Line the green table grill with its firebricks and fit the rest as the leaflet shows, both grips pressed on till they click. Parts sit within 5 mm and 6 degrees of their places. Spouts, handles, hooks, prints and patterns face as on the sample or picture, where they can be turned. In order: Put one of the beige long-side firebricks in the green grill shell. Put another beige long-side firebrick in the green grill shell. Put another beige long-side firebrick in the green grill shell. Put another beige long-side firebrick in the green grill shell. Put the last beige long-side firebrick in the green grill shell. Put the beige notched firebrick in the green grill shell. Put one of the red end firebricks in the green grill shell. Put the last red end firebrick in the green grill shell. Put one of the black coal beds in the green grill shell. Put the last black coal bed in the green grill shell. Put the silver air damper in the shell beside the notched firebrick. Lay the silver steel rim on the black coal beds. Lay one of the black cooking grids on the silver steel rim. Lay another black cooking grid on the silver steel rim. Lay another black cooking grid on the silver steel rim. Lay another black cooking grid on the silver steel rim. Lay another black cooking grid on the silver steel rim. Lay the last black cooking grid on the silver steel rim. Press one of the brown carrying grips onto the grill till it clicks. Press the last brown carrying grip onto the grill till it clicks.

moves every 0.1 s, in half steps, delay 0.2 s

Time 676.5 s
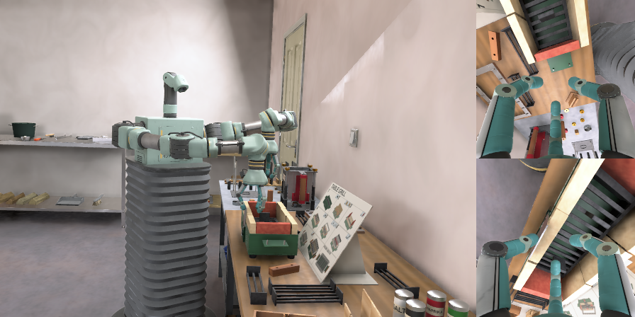C507 R519594636499600497600501506055t500461645i529517647m471517647e449538636 L533569688500600500404500472047t500532646i527484647m473484646e559513753

R494530500t500504501
R494532500t500505500
R494532502t500505500
R494530502t500505500
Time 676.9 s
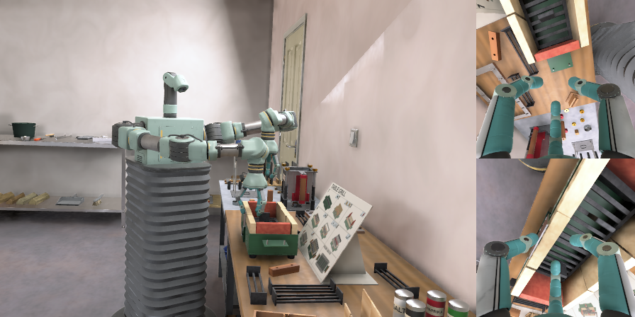C507 R519598636499600497600501506056t500461647i530517647m470517647e448540636 L533569688500600500404500472047t500532646i527484647m473484646e559513753

R496524502t500505499
R496518502t500505499
Rt500505499
hold
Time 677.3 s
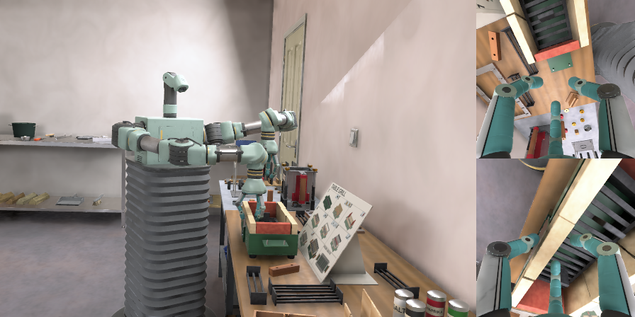C507 R518603636499600497600501506055t500462647i530517647m470517647e448543636 L533569688500600500404500472047t500532646i527484647m473484646e559513753

Rt500505499
hold
hold
R492498500t500502499i502501500m498502500
R488498501
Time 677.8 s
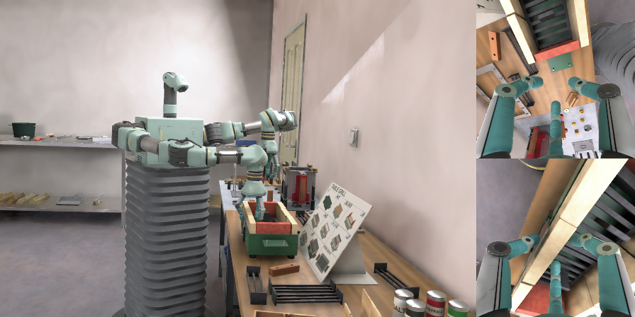C507 R518604636499600497600501506054t500463647i530517647m470517647e448544636 L533569688500600500404500472047t500532646i527484647m473484646e559513753

R482498501i502501500
R480496499t500501500
Rt500499500
R488496501t500499501
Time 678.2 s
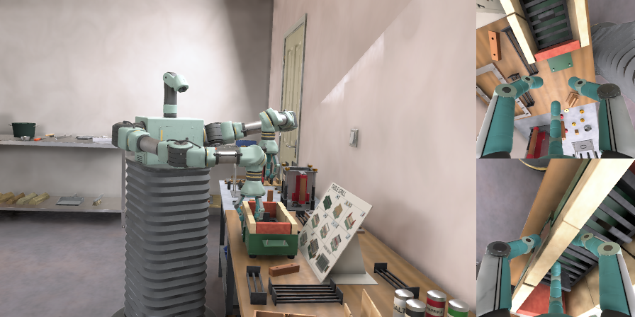C507 R517604636499600497600501506056t500465646i531518647m469519647e447545635 L533569688500600500404500471047t500532646i527484647m473484646e559513753

hold
hold
Rt500499500
hold
Lt500501500i501499500
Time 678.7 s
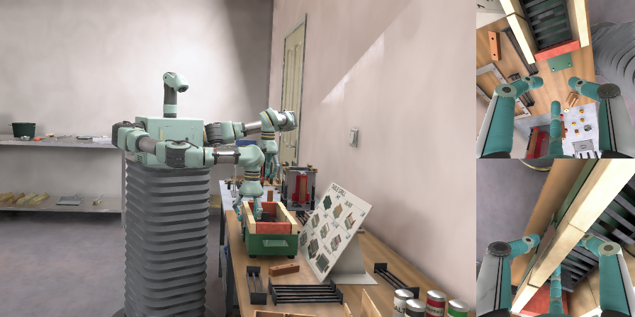C507 R516604636499600497600501506057t500463647i532518647m468519647e445545633 L533569688500600500404500472047t500532646i527484647m473484646e559513753

Lt500512503i510494503m489494503
Lt500538502i533481502m466480502
Lt500557492i554469490m449471493
Lt500560480i554468481m444468480
Lt500540480i539478479m461477479
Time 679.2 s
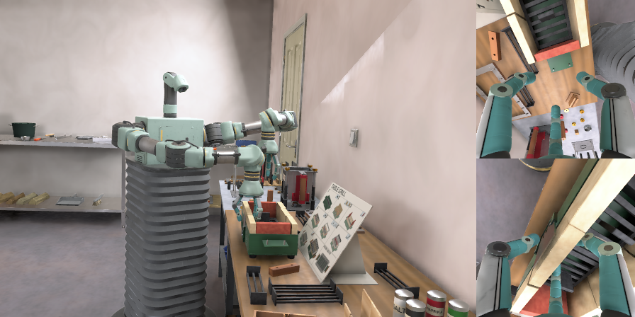C507 R516604636499600497600501506058t500463647i532518647m468519647e445545633 L533569688500600500404500472095t500557650i547473650m452473650e559513753

Lt500520487m480488485
Lt500509493
Lt500506494
Lt500498500i500499500m501500500
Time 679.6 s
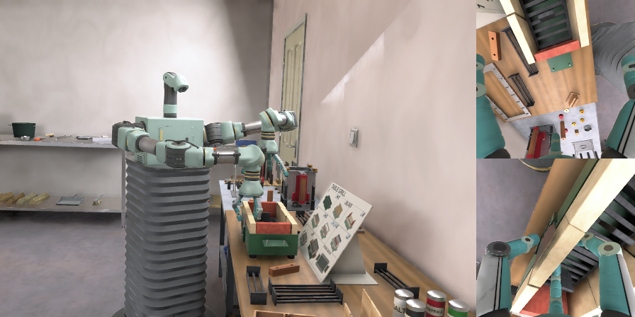C507 R516604636499600497600501506058t500463647i532518647m468519647e445545633 L533569688500600500404500472142t500606631i594446630m406446630e559513753

R496484500 L502496502500490500500t500488509i491505506m509505506
R496466500 L508496506500476500500i488506508m511507508
R498444500 L521496511500452500500t500487510i490506507m511507509
R496428502 L533498514500430500500t500488508i491505507m510506508
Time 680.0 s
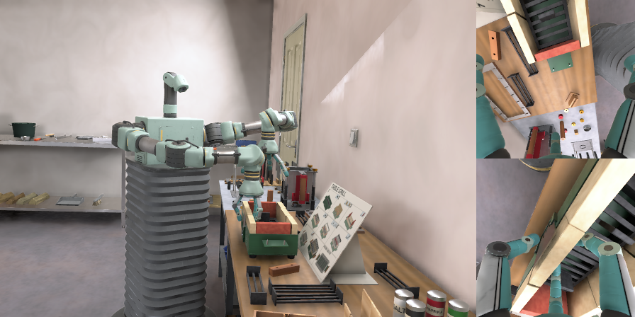C507 R516604636499600497600501506058t500463647i532518647m468519647e445545633 L533569688500600500405500470142t500602633i591448633m411448633e559513753

R490412496500496500500 L541498518500412498500t500489507i489506508m511506508
R477400487500492500500 L545498520502402498500t500490506i489506508m511506507
R450402466500482500500 L547496520502398498500t500493504i489506506m511506505
R419414446500470500500 L547496520500398500500t500493503i490506504m510505503
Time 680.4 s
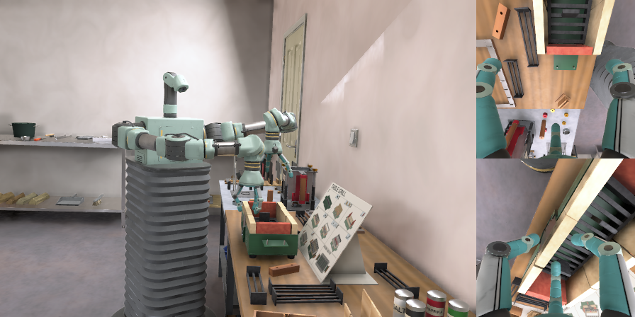C507 R515593636500600497600501507058t500463647i532518647m468519647e445539632 L539569690500600500422500438142t500587643i578455641m423456643e559514756

R392434427502460500500e406462419 L547496520500396500500t500494501i491505502m509505501
R376448416502454502500e392472417 L547496520500396500500t500494500i489507501m511506500
R370458412502452502500 L547498522502396500500t500494500i489507500m510506500e499512522
R367464410502450502500 L547498522502396498500t500492500i491506500m504502500e499512520
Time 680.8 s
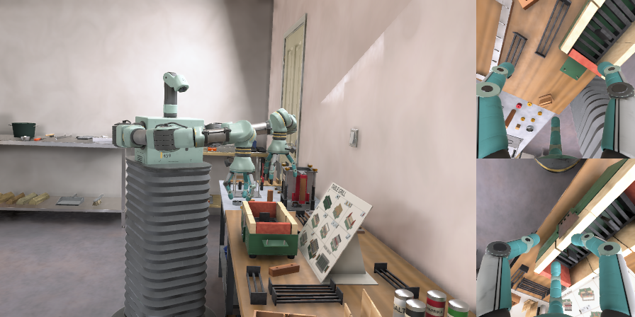C507 R506581629500600497598500519058t500463647i532518647m468519647e436529623 L546569692500600500460500408140t500579647i567461646m434462647e559517761

R367464408502450502500 L549496524502396498500t500491500i496502500m504503500e499510520
R367464408502450502500 L549496522500396498500t500491500i497501500e499510518
R369466410502450502500 L547498522500396500500t500500501i495503501m505503501
R376466414502452500500 L549500522500396500500t500492501i482511500m517510500
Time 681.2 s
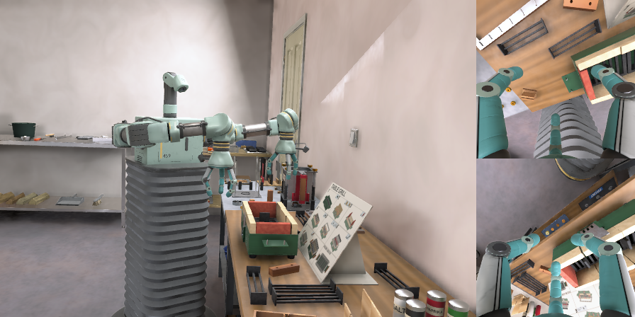C507 R484575613500600498588500547058t500463647i532518647m468519647e416525611 L554569696500600501521501402116t500568647i556468647m444467647e559519765

R390470425502458500500 L547500522502398500500t500498500i500500499m500500499
R411476440502466500500 L549502522502398498500i501499500m500500499
R438482461500478502500 L549504520502396498500t500501499i509495500m492495500
R465490480500488502500 L549508522500396498500i505497500m495497500
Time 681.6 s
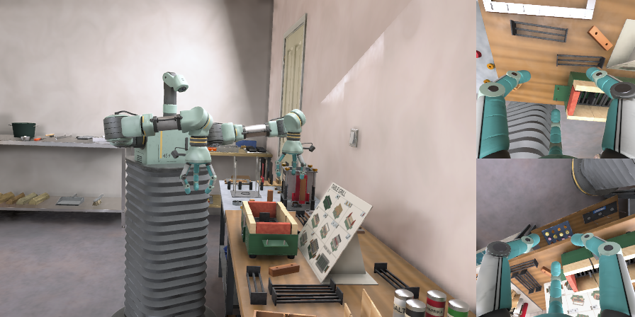C507 R468570601501600499576500565058t500463647i532518647m468519647e397521605 L561569699499600501565501424096t500562648i546474647m454473647e559521768

L549510522500396498500
R494496498500498500500 L549512522500396500500
L549514522500396500500
L547516520500396500500
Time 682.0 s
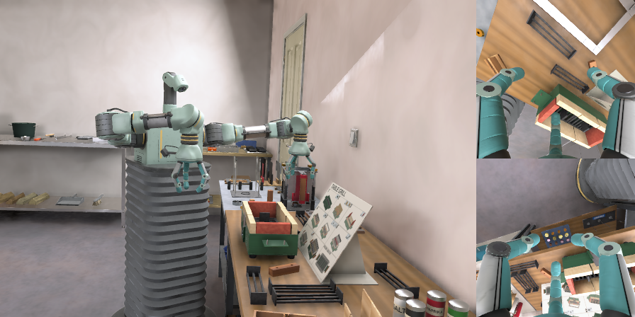C507 R460569596500600500569500573058t500463647i532518647m468519647e390519604 L570571702499600501597501476110t500563647i554469647m446469647e559523770

L547518520502396498500
L547522520502396498500
L547524522502396498500
L547526522500396500500
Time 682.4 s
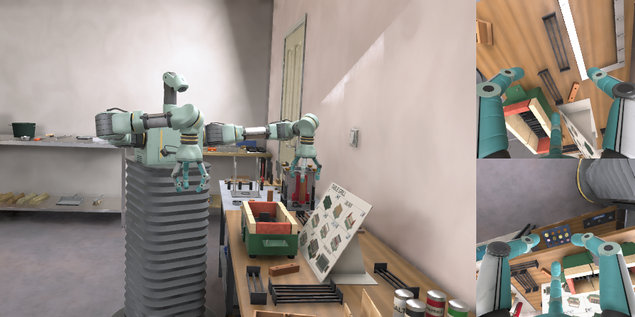C507 R460568596500600500569500573058t500463647i532518647m468519647e390518604 L578573705499600500595501531110t500563647i555468647m445469647e559526772

L549530522500396500500e500510500
L549532522500396498500
L547534522500396498500
L547536522500396498500
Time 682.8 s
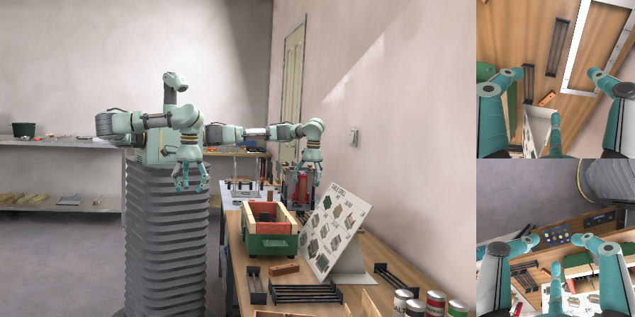C507 R460568596500600500569500573058t500463647i532518647m468519647e390518604 L586578708498600500564501577110t500563647i555468647m445469647e559528773

L547538522500396500500
L547540520500396500500
L547542520500396500500
L549542520502396498500
